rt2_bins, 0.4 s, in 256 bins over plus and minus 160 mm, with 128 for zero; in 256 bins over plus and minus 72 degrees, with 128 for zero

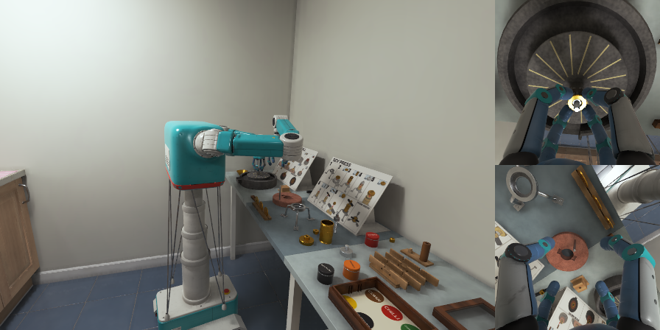R 415 -185 253, 0 0 -100, 0 100 0, 79, tips 0 -46 123, 46 0 123, 0 46 123, -46 0 123. L 513 230 109, 1 0 -100, 70 -71 1, 22, tips 0 17 123, 17 0 123, 0 -18 123, -17 0 123. Base. Camera -237 -1237 532, 40 89 -23, 91 -41 2

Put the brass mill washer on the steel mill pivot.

0 128 128 128 128 128 128 93 128 128 128 128 128 128 128 128 128 128 128 128 127 128 119 128 128 128 215 128 128 128 128 128 128 128 128 128 128 128 128 128 128 128
